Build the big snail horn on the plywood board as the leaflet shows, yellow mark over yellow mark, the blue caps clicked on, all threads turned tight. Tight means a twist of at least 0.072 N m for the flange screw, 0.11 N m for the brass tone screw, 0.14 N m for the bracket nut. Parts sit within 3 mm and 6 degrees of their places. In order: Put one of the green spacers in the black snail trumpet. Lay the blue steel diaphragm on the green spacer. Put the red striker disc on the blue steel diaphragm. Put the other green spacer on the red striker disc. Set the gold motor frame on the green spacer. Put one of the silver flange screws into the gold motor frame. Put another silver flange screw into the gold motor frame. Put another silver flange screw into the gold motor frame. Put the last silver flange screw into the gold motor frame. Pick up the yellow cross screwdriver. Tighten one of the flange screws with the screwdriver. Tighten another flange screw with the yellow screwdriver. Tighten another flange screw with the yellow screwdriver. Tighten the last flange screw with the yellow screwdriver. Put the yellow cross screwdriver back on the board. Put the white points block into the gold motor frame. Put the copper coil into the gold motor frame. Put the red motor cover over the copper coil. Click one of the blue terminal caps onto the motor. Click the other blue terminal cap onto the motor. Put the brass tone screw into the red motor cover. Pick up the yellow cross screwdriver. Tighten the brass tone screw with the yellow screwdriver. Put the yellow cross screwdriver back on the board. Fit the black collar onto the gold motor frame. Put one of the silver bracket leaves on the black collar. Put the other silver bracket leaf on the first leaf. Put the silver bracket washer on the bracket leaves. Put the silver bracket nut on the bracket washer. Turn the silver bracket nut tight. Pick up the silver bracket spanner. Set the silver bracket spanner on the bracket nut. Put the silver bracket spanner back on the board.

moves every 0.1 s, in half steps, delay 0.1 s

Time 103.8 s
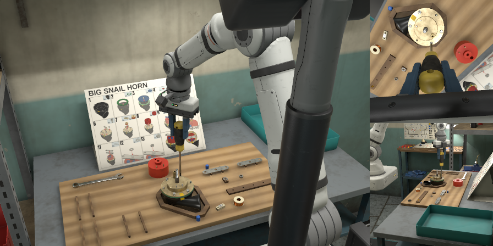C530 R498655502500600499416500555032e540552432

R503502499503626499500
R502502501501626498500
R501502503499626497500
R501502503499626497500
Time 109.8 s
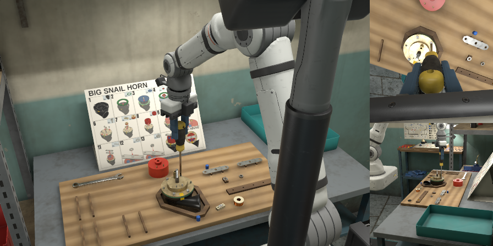C530 R499655502500600500571500571032e540552432

R498492499500406500500
R502498501499380502500
R502500501499374502500
R498500499500374500500
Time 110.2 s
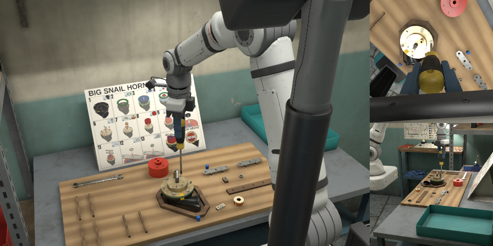C530 R499653502500600500514500599032e540552431

R498498499500374500500
R502498501499374502500
R502500501499374502500
R498500499500374500500
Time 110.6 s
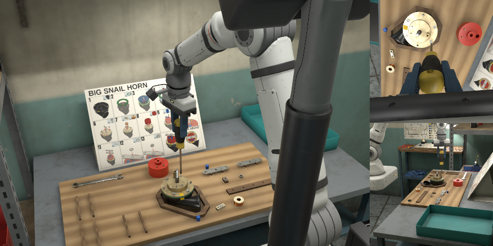C530 R499653502500600500433500574032e540552431

R498498499500374500500
R501498498500374500500
R503500502499374502500
R502500501499372502500
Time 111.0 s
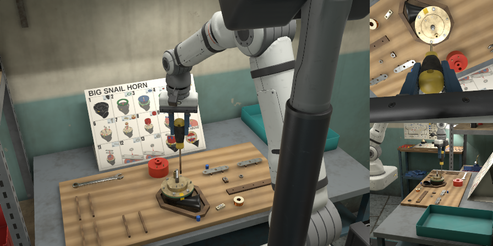C530 R498653502500600500400500495032e540552431

R498498499500372500500
R501498498502374501500
R502498497502374501500
R500500500500374500500
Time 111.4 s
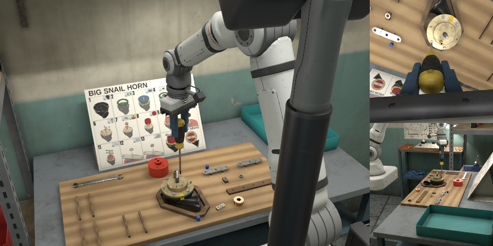C530 R499653502500600500440500420032e540552431

R499500502500374500500
R497500501500374500500
R502498501499374502500
R498498499500374500500
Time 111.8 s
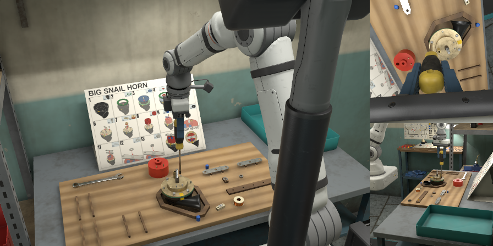C530 R498653502500600500524500403032e540552431

R500500500500382500500
R498510499500422500500
R502516501499466502500
R502514501
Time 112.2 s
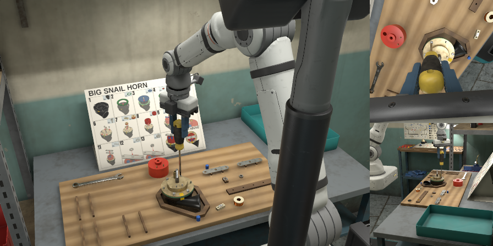C530 R498654502500600500579500439032e540552431

hold
hold
R502502501500550500500
R502502501500598500500
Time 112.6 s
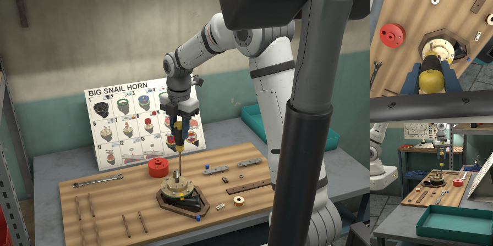C530 R498655502500600500579500438032e540553432

R500502500501626498500
R500502500501628498500
R498502499501628498500
R499502502501628498500
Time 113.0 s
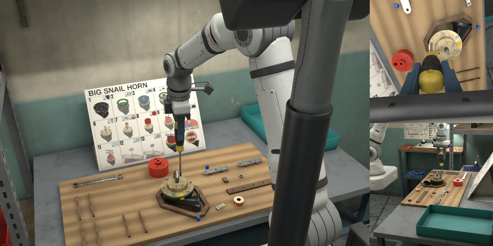C530 R499655502500600500506500400032e540552432

R499502502501628498500
R502502504500628500500
R500502500503628499500
R501502498503626499500
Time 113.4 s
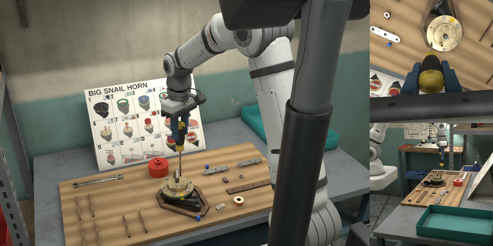C530 R499655502500600499426499432032e540553432

R497502501502626497500
R501502503501628498500
R501502503501628498500
R503502499503626499500
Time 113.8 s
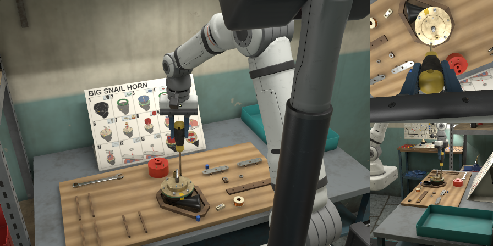C530 R498655502500600499401500514032e540553432

R503502502501626498500
R502502501501626498500
R502502501501626498500
R501502498502626497500
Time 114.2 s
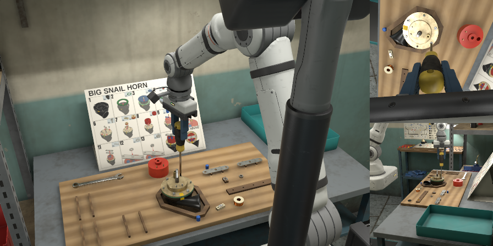C530 R498655502499600499448500585032e540552432

R499502502501626496500
R502502501499626497500
R501502503499626497500
R503500499501620498500
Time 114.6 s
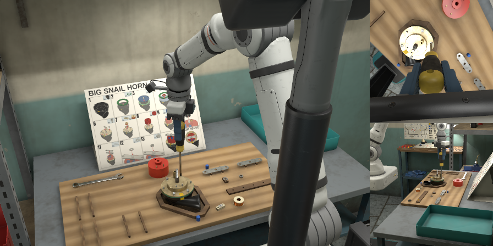C530 R498655502500600500532501595032e540553432

R501492498501578498500
R501484498501524498500
R499484497501456498500
R500492500500406500500
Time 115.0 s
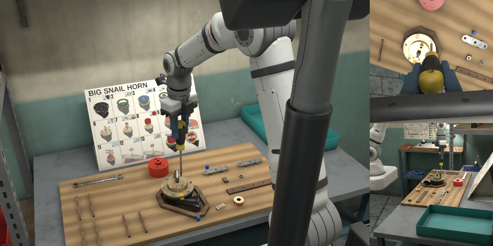C530 R499654502500600500568500574032e540552431

R502498501499380502500
R502498501499374502500
R498498499500374500500
R498498499500374500500
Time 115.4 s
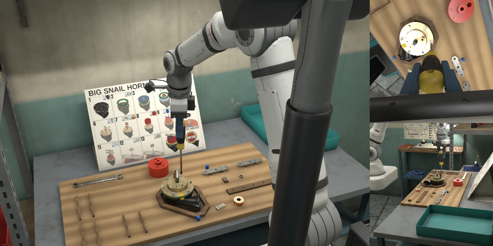C530 R499653502500600500492500600032e541552431

R500500500500374500500
R503500502499374502500
R502500501499374502500
R498498499500374500500
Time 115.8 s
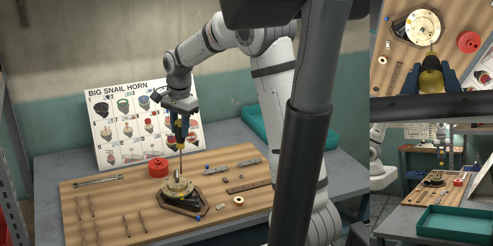C530 R499653502500600500418500557032e540552431

R500498500500374500500
R500498500500374500500
R502500501499374502500
R498500499500374500500
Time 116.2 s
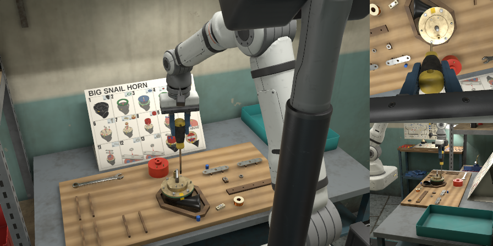C530 R499653502500600500404500474032e540552431

R498500499500374500500
R500498500500372500500
R502498501499372502500
R502500501499374502500
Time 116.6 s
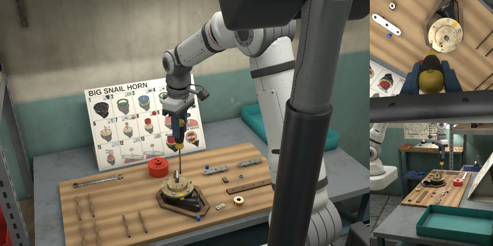C530 R498653502500600500460500409032e540552431

R501500498502374501500
R501500498502374501500
R499498497502374501500
R498500499500382500500
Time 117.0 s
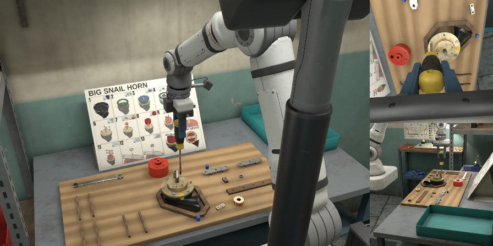C530 R499653502500600500545500411032e541552431

R499508502500422500500
R500516500500468500500
R500514500
hold
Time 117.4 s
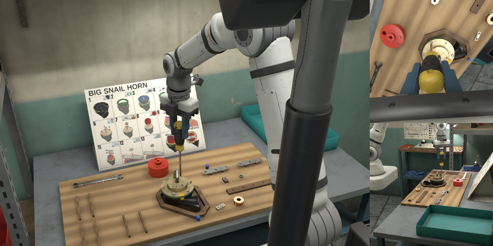C530 R499655502500600500579500439032e540552432

R502502501499500502500
R502502501
hold
hold
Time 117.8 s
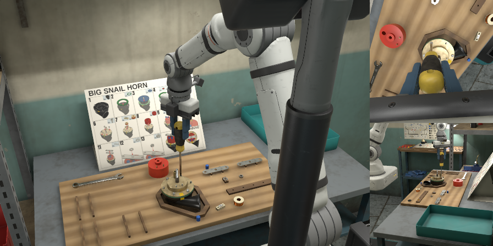C530 R499655502500600500580500439032e540552432

R500502500500548500500
R503502499500598500500
R503502499500626500500
R498502499501628498500
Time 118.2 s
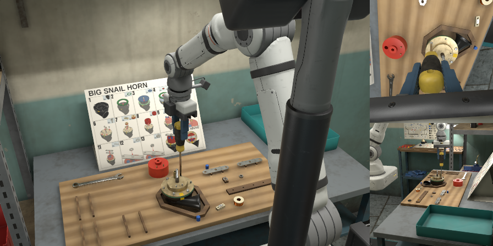C530 R499655502499600500548500412032e540552432

R497502501499628497500
R502502501500626500500
R501502503500626500500
R502502501500628500500
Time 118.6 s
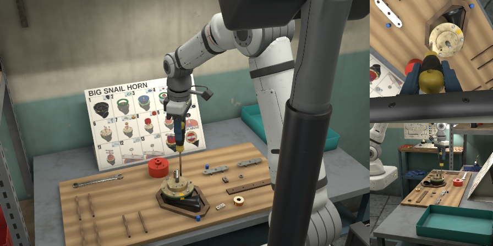C530 R499655502500600500463500407032e540552432

R500502500501626498500
R501502503501626498500
R501502503501626498500
R502502501501628498500
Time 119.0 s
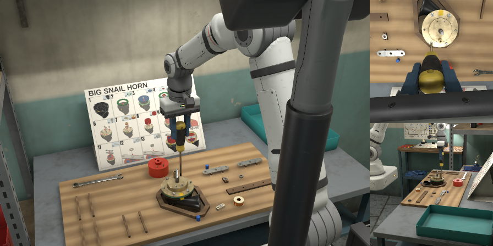C530 R499655502500600499405499470032e540552432

R500502500502626497500
R500502500502626497500
R500502500502626497500
R502502501501626498500
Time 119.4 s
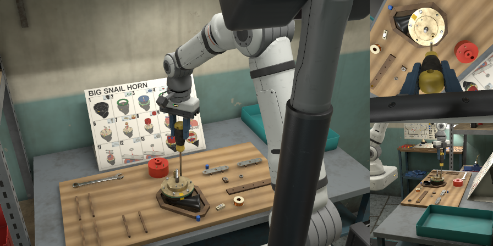C530 R499656502500600499416500555032e540553432

R502502501501626498500
R502502501501626498500
R503502499501626498500
R503502499501628498500
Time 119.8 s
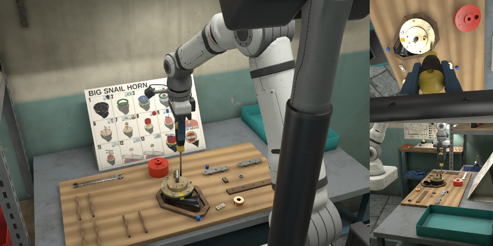C530 R499656502499600500489500599032e540552432

R502502501499628497500
R500500500499618497500
R500492500499576497500
R501484498501524498500
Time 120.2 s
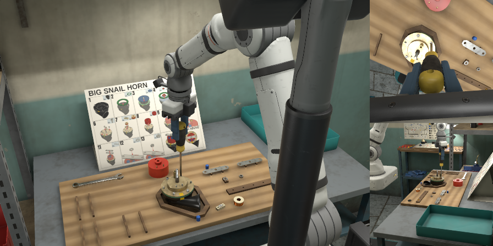C530 R499656502499600500567500575032e540552432

R500484500500458500500
R498492499500410500500
R500498500500384500500
R498500499500378500500
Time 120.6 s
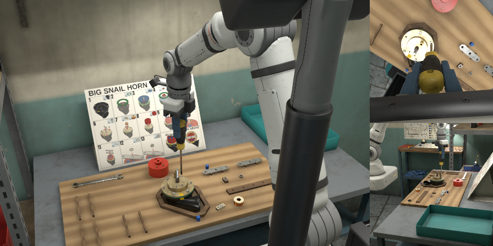C530 R499654502500600500537500593032e540552431

R502498501499378502500
R502498501499378502500
R502498501499378502500
R499502497500384500500
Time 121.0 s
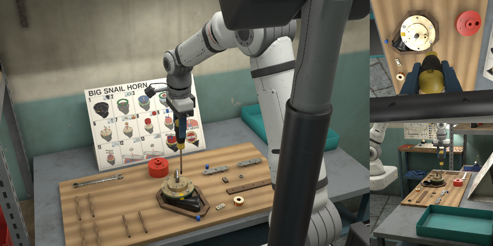C530 R499653502500600500454500589032e540552431

R500508500500424500500
R500516500
R502514501
R499508497500500500500
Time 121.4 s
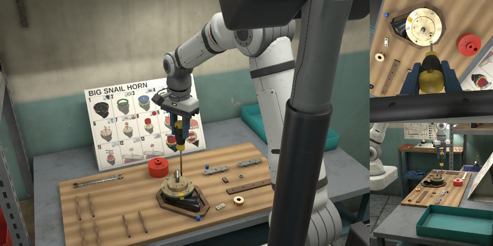C530 R499655502500600500420500561032e540552432

hold
hold
R500508500
R500506500
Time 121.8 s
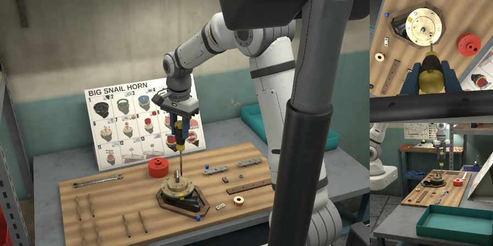C530 R499655502500600500420500560032e540552431

R500498500
R500488500
R500472500
R500464500
R501474498
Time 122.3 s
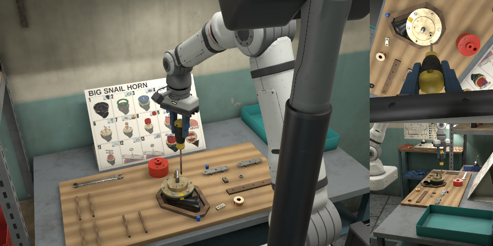C530 R499653502500600500420500560032e541552431

hold
hold
R503522499494496506500
R506542502488494511500
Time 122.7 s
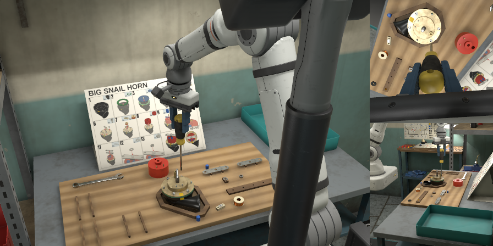C530 R499649502500600500420500561032e541551429

R504542501
R502522504495498504500
R498510499
R500512500
